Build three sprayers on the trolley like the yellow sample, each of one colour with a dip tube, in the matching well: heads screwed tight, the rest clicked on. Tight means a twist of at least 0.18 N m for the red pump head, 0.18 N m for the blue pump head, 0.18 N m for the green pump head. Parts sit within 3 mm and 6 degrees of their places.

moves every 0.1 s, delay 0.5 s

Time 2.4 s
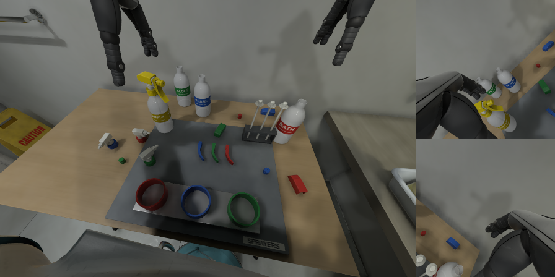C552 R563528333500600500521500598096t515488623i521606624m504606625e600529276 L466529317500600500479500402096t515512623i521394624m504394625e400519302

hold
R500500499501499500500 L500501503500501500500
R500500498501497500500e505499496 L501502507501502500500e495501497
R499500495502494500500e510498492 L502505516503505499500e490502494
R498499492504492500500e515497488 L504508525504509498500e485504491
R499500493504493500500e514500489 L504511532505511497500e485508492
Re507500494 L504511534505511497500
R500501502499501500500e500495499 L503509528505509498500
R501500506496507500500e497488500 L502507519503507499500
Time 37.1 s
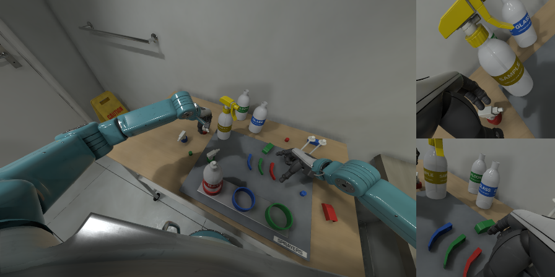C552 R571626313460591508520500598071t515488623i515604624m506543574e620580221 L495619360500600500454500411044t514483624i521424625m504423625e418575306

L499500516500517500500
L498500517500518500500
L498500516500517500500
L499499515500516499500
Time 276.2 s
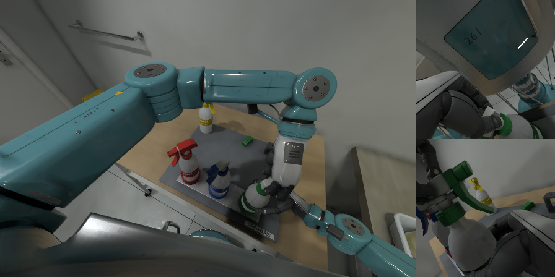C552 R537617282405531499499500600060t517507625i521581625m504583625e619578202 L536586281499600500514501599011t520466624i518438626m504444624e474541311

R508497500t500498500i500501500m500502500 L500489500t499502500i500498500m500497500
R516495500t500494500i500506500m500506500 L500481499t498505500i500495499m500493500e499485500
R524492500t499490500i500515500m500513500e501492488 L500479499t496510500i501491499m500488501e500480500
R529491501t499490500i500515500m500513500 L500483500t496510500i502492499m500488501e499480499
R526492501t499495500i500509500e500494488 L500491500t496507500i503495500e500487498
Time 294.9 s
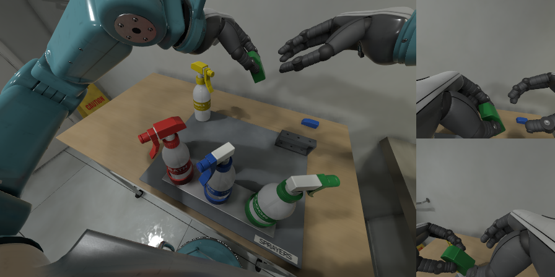C552 R537529321421557525529498596047t515515625i521577625m504578625e622508238 L522532324579561492488504401020t515472625i522438626m504436625e418541313

B444469467
R500500500 B443469467
B445471468
B450473470
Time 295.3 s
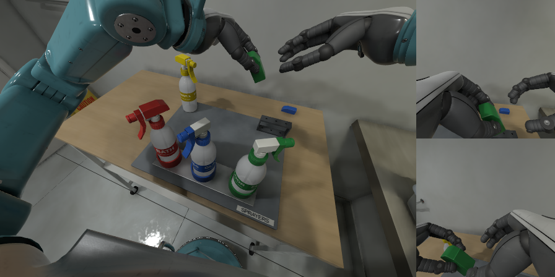C552 R537529321421557525529498596047t515515625i521577625m504578625e621508241 L522532324579561492487504401020t515472625i522438626m504436625e416541315

B456476474
B464480479
B473485484
B483491490
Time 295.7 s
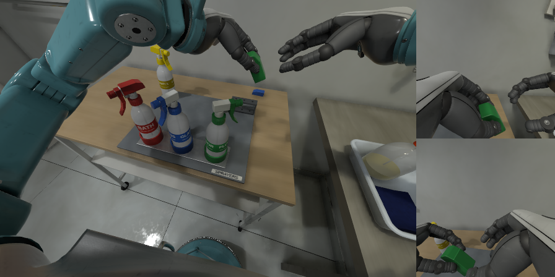C552 R537529321421556525529498596047t515515625i521577625m504578625e620508242 L522532325579561492488504401020t516472625i522438626m504436625e416541316

B493496496
hold
hold
Lt504480494
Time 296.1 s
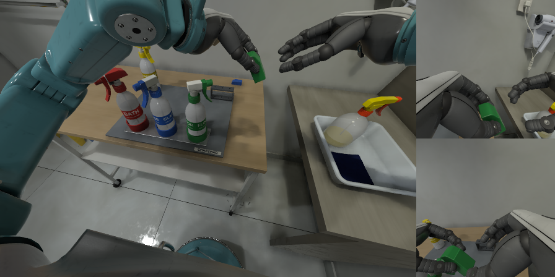C552 R537529321421556525529498596047t515515625i521577625m504578625e621508240 L522532325579561493488504401020t516472625i522438626m504436625e417542315

hold
hold
hold
R505499500500499498500 L497496501501501502500
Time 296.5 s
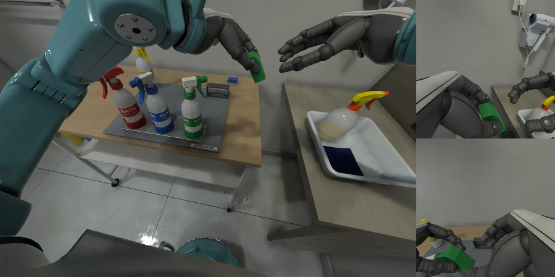C552 R537529321421557525529498596047t515515625i521577625m504578625e622508237 L522532325579561493488504401020t516472625i522438626m504436625e419541313

R510496499501498495500 L493490501503502504500
R519493498502497490500 L486482503505504508500
R527491498502495486500 L479477504507505511500
R532490497502493483500 L473478506508506513500
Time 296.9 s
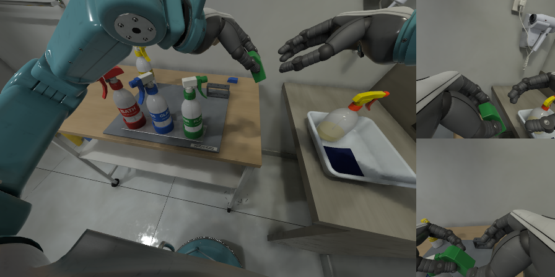C552 R537529321421557525529498596047t515515625i521577625m504578625e622508237 L522532325579561493488504401020t517472625i522438626m505437625e418541313

R533489496503493482500 L468484507508507515500
R533489496503493481500 L464491508509507515500
R534489497503493481500 L462495507509507515500
R534489497503493481500 L461498508509507515500
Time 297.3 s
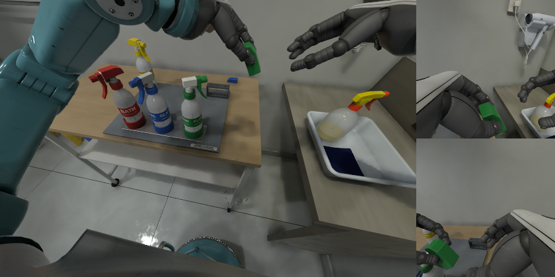C552 R543527321427564524525493597047t515515625i521577625m504578625e623508235 L518527326573568493483508402020t517472625i522438626m505437625e417538313

R534490497503493482500e502503496 L461499508509507515500
R534490497503493482500e501502498 L461500508509507515500
R534490497502493481500e501500496 L462502507509507515500
R533489496503493481500e500498496 L465509507509507515500
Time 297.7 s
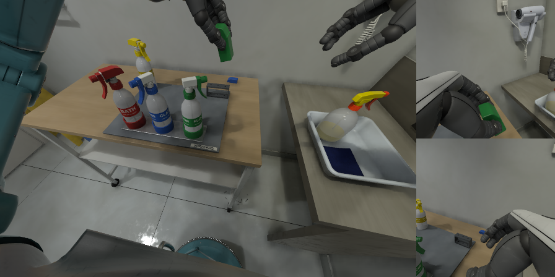C552 R557524319443580520513485598047t515515625i521577625m504578625e624508229 L503522329558582496472516405020t517472625i522438626m505437625e410530310

R533490496503493482500e500499497 L469516506509507515500
R532491496503494482500 L474523505508507515500
R530492497502494483500 L478525504507506514500
R522493498502496487500 L483520503506504510500
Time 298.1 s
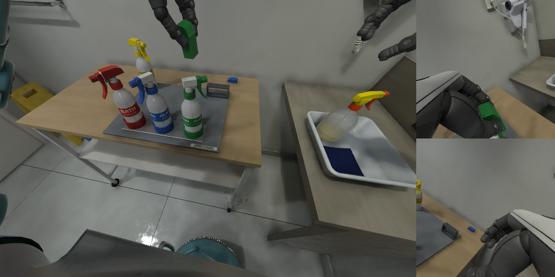C552 R573520317463591518498480598047t515515625i521577625m504578625e625509227 L486522332539592503459521411020t517472625i522438626m505437625e401529305

R514496499501497492500 L489513502504503506500t501480494i498513496
R507499499 L496506501
hold
L500500500
